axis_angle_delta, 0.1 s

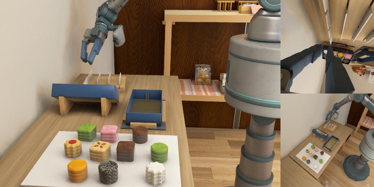R 698 261 118, -4 73 -68, -100 -7 -1, 15. Base. Camera 39 1263 416, 37 -86 -35, -92 -39 0

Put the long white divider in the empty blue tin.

position: 1.0 -1.6 -1.1; rotation: -0.27 -0.05 0.96 9.4
